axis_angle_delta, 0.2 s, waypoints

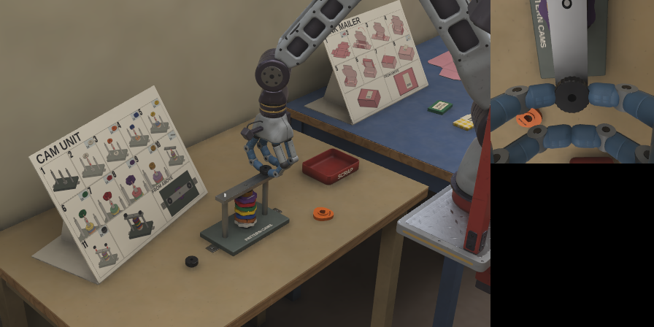R 687 292 906, 0 0 -100, 100 -2 0, 21, tips 19 -18 131, 18 19 131, -18 5 125, -18 -7 126. Base. Camera -291 1374 1746, 61 -62 -49, -71 -70 1

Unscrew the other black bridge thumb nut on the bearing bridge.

position: 1.0 0.3 0.0; rotation: 0.00 0.00 1.00 31.5; gripper: 0.6; thumb: 0.0 1.1 -0.6; index: 0.0 -1.7 -0.9; middle: 0.0 -0.3 -0.1; ring: 0.0 0.3 -0.3
base: 0.0 0.0 0.0
